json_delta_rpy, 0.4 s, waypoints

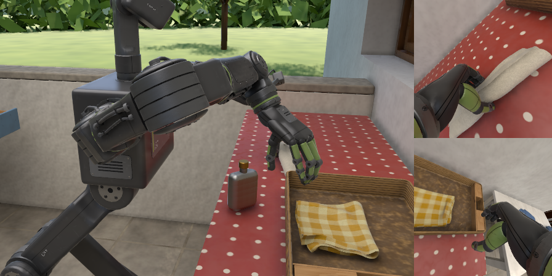R 430 -175 235, -1 -1 -100, 89 -45 -1, 70, tips 15 4 124, 21 89 126, 4 89 125, -13 90 121, -28 92 108. L 459 461 19, 2 -1 -100, -100 2 -2, 42, tips 17 -4 124, 21 -63 126, 4 -59 127, -13 -57 122, -28 -54 109. Base. Camera 384 -926 565, -16 93 -33, 98 17 1

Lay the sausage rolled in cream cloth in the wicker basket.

{"right": {"position": {"x": 0.0, "y": -0.1, "z": 0.0}, "thumb": {"thumb_x": -0.1, "thumb_y": 0.7, "thumb_z": 0.5}, "index": {"index_x": 0.0, "index_y": 0.2, "index_z": 0.0}, "little": {"little_x": 0.1, "little_y": -0.4, "little_z": -0.4}}, "left": {"position": {"x": 9.0, "y": -0.1, "z": 59.0}, "grip": 0.28, "thumb": {"thumb_x": -2.1, "thumb_y": -18.4, "thumb_z": -1.0}, "index": {"index_x": 0.0, "index_y": 8.1, "index_z": -3.0}, "middle": {"middle_x": 0.5, "middle_y": 7.2, "middle_z": -3.2}, "ring": {"ring_x": 0.2, "ring_y": 3.2, "ring_z": -1.3}, "little": {"little_x": 0.2, "little_y": -0.7, "little_z": 0.0}}, "base": {"forward": 0.0, "left": 0.1, "turn_left": 0.0}}
